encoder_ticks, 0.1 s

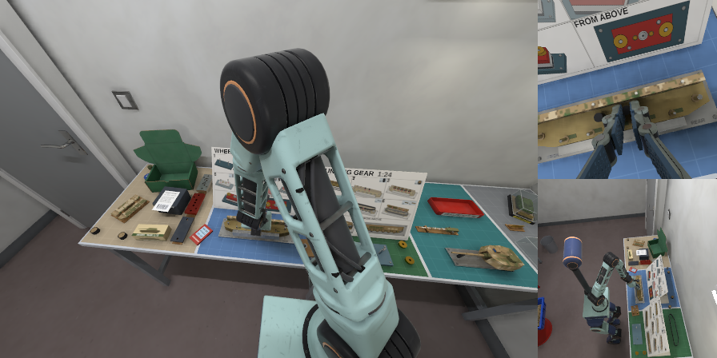R joints -44 34 -1 136 61 -18 -21, 385 214 69, 42 -1 -91, 0 -100 1, 12. Torso joints 409. Base. Head 6 46. Camera 0 143 746, 69 7 -72, 10 -100 0
1552,2435,2032,3601,2748,1840,1813,12,409,0,0,2048,2113,2570

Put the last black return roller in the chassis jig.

1552,2435,2032,3601,2747,1840,1814,27,409,0,0,2048,2113,2569
